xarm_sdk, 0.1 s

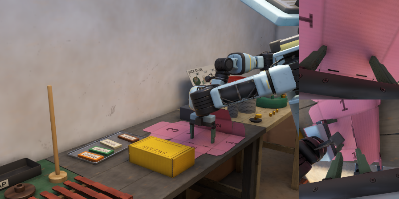R 471 -59 160, 0 36 -93, -1 -93 -36, 30. L 491 46 15, 0 0 -100, -100 2 0, 100. Base. Camera -174 1370 572, 58 -78 -24, -81 -59 -2
right.set_servo_cartesian([470.8, -59.2, 160.0, -159.1, 0.1, -0.4])
right.set_gripper_position(233)
left.set_servo_cartesian([491.3, 45.5, 14.8, -180.0, -0.2, -90.9])
left.set_gripper_position(772)
base.move(0.0, 0.0, 0.0)

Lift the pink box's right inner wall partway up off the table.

right.set_servo_cartesian([472.2, -56.1, 177.7, -166.2, 0.1, -0.5])
right.set_gripper_position(484)
left.set_servo_cartesian([494.8, 52.3, 10.7, -180.3, -0.4, -90.8])
left.set_gripper_position(773)
